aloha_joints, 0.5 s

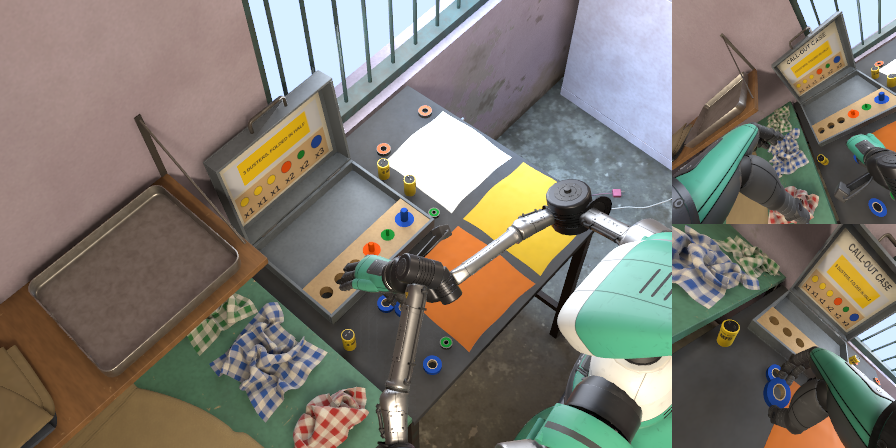R joints 78 23 -85 96 -145 81 -100, 550 -1 85, 0 0 -100, 100 -9 0, 36, tips 15 19 124, 24 71 125, 6 70 125, -10 42 57, -22 42 51. L joints 110 45 -69 108 73 -97 59, 512 125 395, 0 0 -100, -100 0 0, 96, tips 15 12 123, 21 -106 124, 4 -106 125, -13 -107 122, -28 -104 102. Torso joints 221. Base. Camera 37 689 1751, 39 -39 -83, -80 -59 -10
[1.911, 0.777, -1.209, 1.892, 1.275, -1.697, 1.038, 1.00, 0.015, 0.012, 0.123, 0.021, -0.106, 0.124, 0.004, -0.106, 0.125, -0.013, -0.107, 0.122, -0.028, -0.104, 0.102, 1.362, 0.406, -1.488, 1.669, -2.539, 1.412, -1.740, 0.38, 0.015, 0.019, 0.124, 0.024, 0.071, 0.125, 0.006, 0.070, 0.125, -0.010, 0.042, 0.057, -0.022, 0.042, 0.051, 0.221, 0.000, 0.000, 0.000]

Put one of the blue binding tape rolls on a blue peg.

[1.911, 0.777, -1.209, 1.892, 1.275, -1.697, 1.037, 1.00, 0.015, 0.012, 0.123, 0.021, -0.106, 0.124, 0.004, -0.106, 0.125, -0.013, -0.107, 0.122, -0.028, -0.104, 0.102, 1.434, 0.572, -1.419, 1.621, -2.408, 1.322, -1.931, 0.22, 0.016, 0.034, 0.121, 0.023, 0.063, 0.123, 0.006, 0.063, 0.123, -0.010, 0.042, 0.057, -0.021, 0.042, 0.052, 0.221, 0.000, 0.000, 0.000]
